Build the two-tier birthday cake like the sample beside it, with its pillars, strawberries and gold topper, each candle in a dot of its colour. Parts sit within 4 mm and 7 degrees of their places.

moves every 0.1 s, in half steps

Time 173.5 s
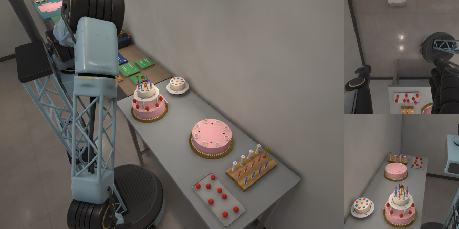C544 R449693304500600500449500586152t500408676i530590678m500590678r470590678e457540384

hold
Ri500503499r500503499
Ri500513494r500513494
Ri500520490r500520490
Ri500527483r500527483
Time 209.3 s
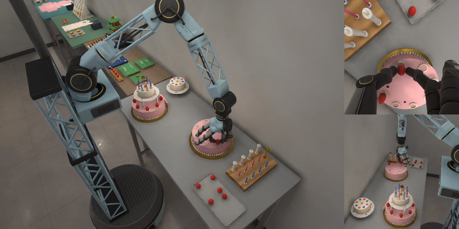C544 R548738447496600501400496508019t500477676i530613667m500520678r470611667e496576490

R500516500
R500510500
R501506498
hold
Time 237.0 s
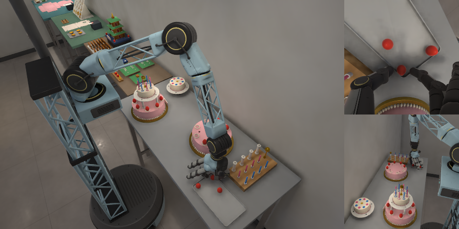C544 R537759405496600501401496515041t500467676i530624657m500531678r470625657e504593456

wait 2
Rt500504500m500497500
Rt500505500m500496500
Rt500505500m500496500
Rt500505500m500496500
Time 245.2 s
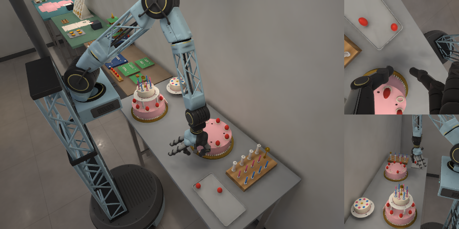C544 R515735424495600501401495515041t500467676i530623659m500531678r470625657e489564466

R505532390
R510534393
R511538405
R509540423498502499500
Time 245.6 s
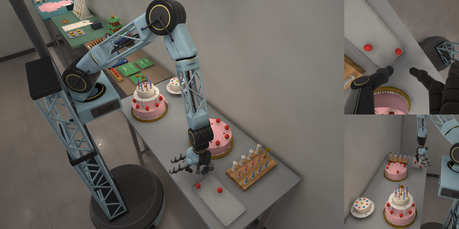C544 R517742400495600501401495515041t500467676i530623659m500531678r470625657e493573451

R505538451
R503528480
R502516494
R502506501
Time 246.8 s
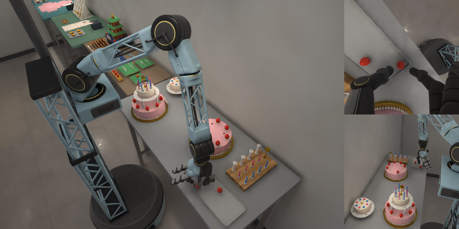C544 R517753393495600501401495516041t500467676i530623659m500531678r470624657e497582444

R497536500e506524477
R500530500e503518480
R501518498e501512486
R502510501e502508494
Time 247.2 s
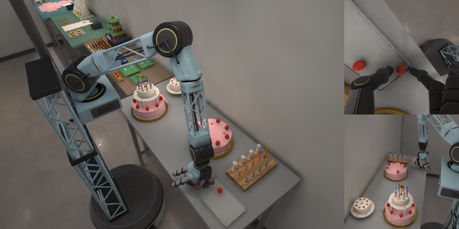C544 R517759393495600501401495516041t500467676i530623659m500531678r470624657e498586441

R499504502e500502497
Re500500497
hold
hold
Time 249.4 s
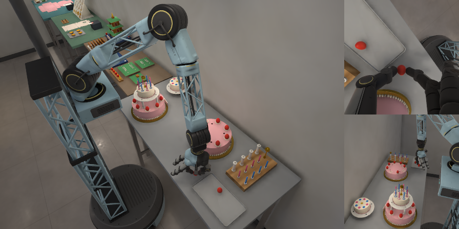C544 R514747408496600500401496516020t500477676i530612668m500520678r470612667e494575450

R490456604
R493460606
R498462610
R502464611
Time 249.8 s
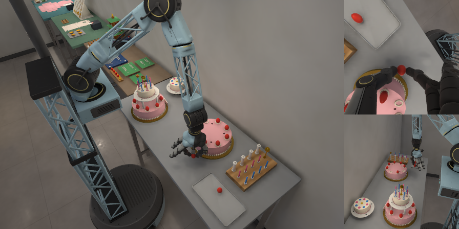C544 R513739429496600500401496516020t500477676i530611668m500520678r470612667e490565467

R508470610e478470584
R513474609e478476584
R518478610
R522484608
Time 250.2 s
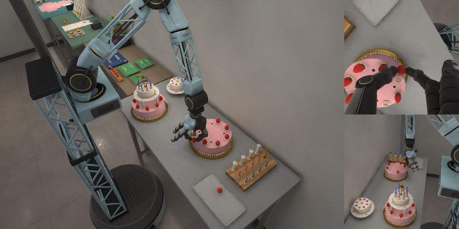C544 R516733451496600500401496516020t500477676i530611668m500520678r470612667e485560485

R523496594
R520508569
R512518540
R505518517
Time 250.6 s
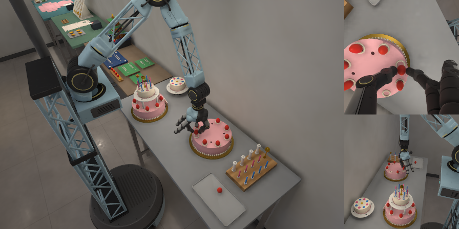C544 R520735464495600500401495516020t500477676i530611668m500520678r470612667e484562497

R502512504
hold
hold
hold
hold
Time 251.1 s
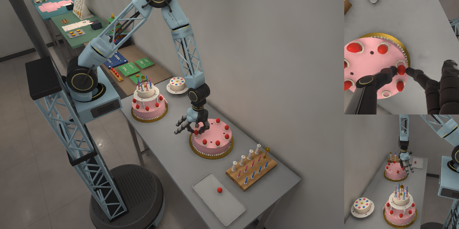C544 R520736464495600501401495516020t500477676i530611668m500520678r470612667e485563497

R501506498
R502514497
R502518497
R501514498
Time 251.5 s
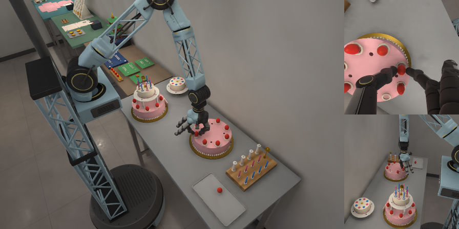C544 R520739464495600501401495516020t500477676i530611668m500520678r470612667e487565496

R500510500
R499506502
hold
hold
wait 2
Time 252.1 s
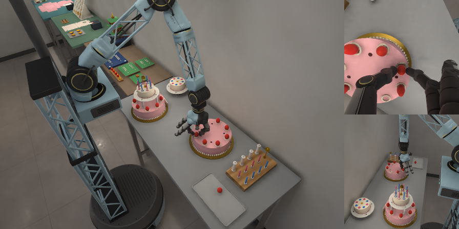C544 R520740464496600501401495516020t500477676i530611668m500520678r470612667e488566496

hold
Rt500502499i500503498m500497499
Rt500501500i500501500m500499500
Rt500499500m500501500
hold
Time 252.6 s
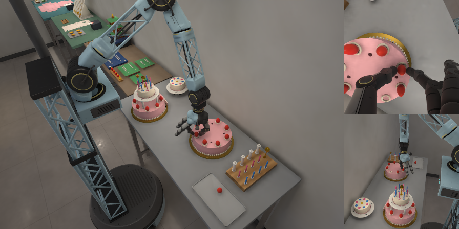C544 R520740464495600501401495516022t500476676i530612668m500522678r470612667e488566496

Rt500498500m500501500
Rt500498500m500501500
Rt500495500i500501500m500505500r500501499
Rt500492500i500507495m500508500r500507495
Ri500509493m500508500r500510493
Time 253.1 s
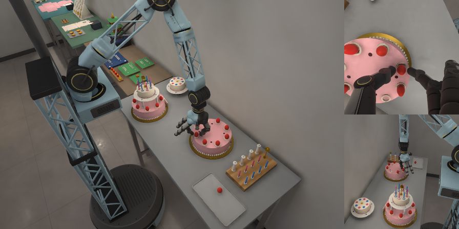C544 R520740464495600501401495516032t500471676i530614666m500526678r470613666e488566496

Ri500506495r500509493
Ri500506495r500506495
Ri500505496
Rr500505496
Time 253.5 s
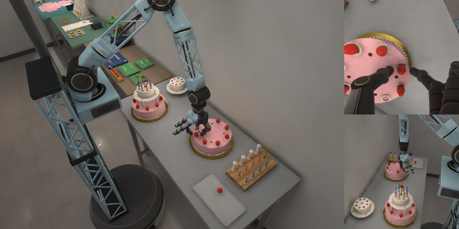C544 R520740464495600501401495516041t500467676i530622660m500531679r470621661e488566496

Ri500502498
R500490500r500502498
R500476500
R503460492i500503497
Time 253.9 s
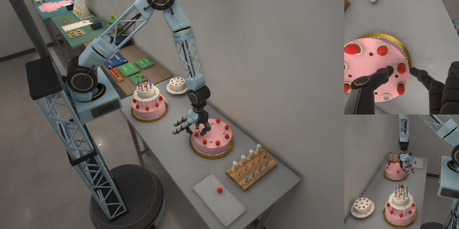C544 R520738464495600501401495516041t500467676i530622659m500531679r470624657e486564496

R507450478
R516454447
R525472416e506494454
R533492393
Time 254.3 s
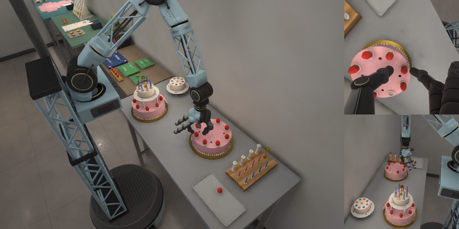C544 R523730455496600501401496516041t500467676i530622659m500531679r470624657e484560493

R534504385
R534510385
R532514388
R535518387
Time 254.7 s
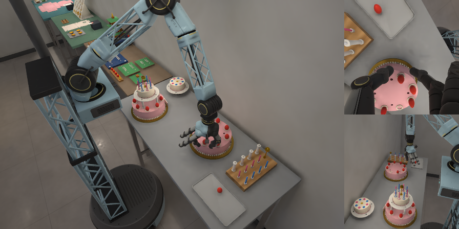C544 R530731432495600501401495516041t500467676i530622659m500531679r470624657e491566480

R535522387e529540424
R535524387
R532528388
R532532391
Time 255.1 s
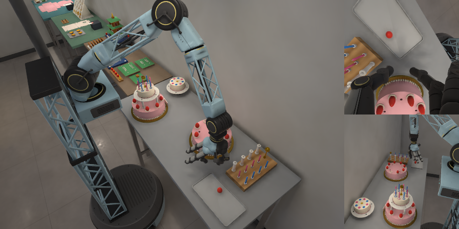C544 R537736409495600501401495516041t500467676i530622659m500531679r470624657e497576465

R533538393
R528540405
R522544423
R515540451
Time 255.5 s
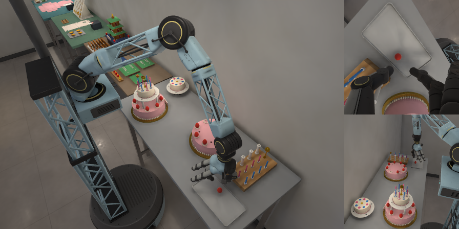C544 R542744390495600501401495516041t500467676i530622659m500531679r470624657e502589453

R507532478e505526471
R502520494e500508484
Re499502494
hold
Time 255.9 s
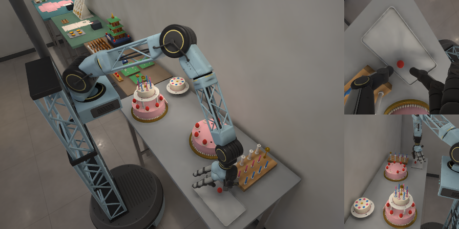C544 R543749386495600501401495516041t500467676i530622659m500531679r470624657e502593449

hold
hold
hold
R500510503
R500520503
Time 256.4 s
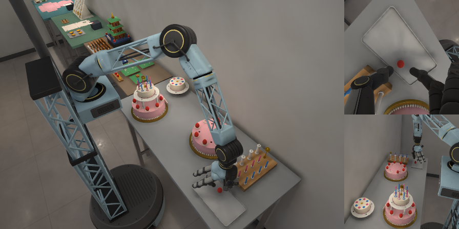C544 R543749387496600501401496516041t500467676i530622659m500531679r470624657e503593449

R502534501
R502538501
R500536500
R500528500
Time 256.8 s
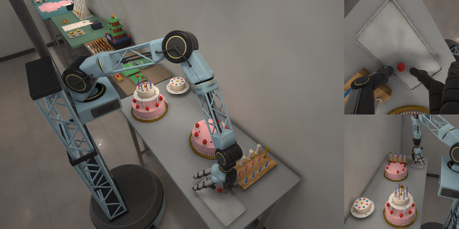C544 R544756387495600501401495516041t500467676i530622659m500531679r470624657e504599448

R500518500
R500510500
R500504500
hold
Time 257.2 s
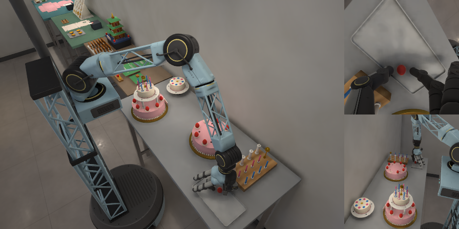C544 R544759387495600501401495516041t500467676i530622659m500531678r470624657e505601447

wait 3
Rt500504500i500503497m500495500
Rt500506500m500494500
Rm500494500
Rt500506500i500503497m500494500
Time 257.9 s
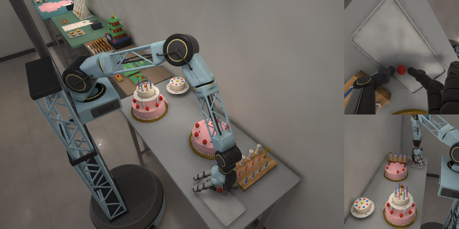C544 R544759387495600501401495516030t500472676i530622660m500525678r470624657e505601447

Rt500506500m500494500
Rt500506500m500494500
Rt500506500m500494500
Rt500502499i500503497m500496498
